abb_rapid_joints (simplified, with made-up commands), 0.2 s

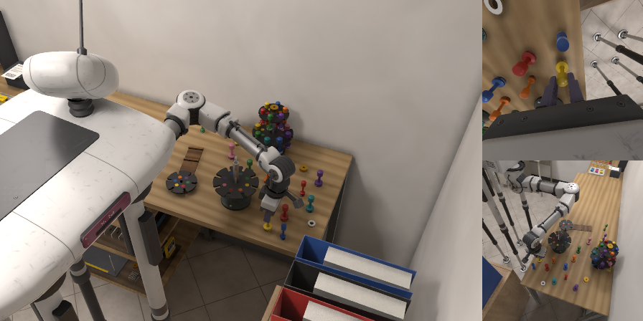R joints -9 95 98 115 -94 -88 -21, 535 -302 73, -1 13 -99, -100 -9 0, 21. Torso joints 688. Base. Camera -402 -706 1256, 65 35 -68, 48 -88 0
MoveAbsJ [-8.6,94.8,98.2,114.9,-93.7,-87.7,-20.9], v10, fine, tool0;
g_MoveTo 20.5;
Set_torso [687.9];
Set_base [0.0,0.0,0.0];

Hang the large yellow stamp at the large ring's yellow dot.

MoveAbsJ [-11.8,97.5,95.4,115.8,-96.9,-89.1,-18.5], v200, fine, tool0;
g_MoveTo 10.0;
Set_torso [686.7];
Set_base [-0.1,0.2,0.0];
